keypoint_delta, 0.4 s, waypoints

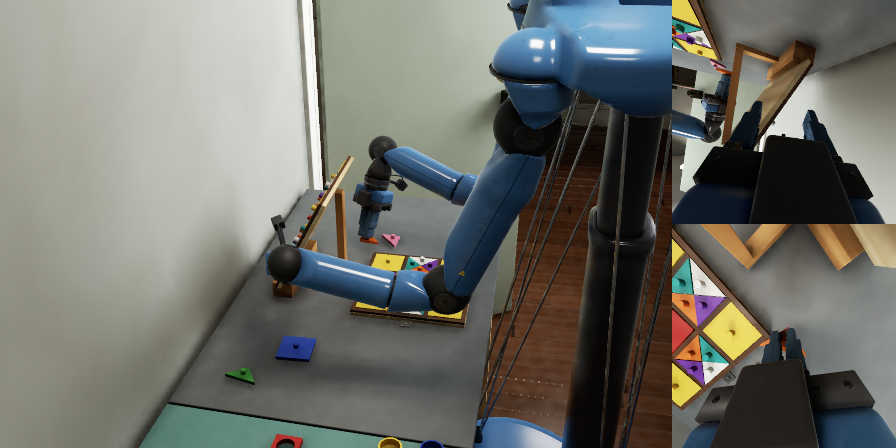R 37 993 1752, -22 95 -21, -71 -1 71, 10. L -143 906 1476, -4 51 86, -100 0 -5, 60. Base. Camera 1858, -2 48 88, 100 4 0

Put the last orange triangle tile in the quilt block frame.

R536500394522501501527501475 L500500500 B500500500
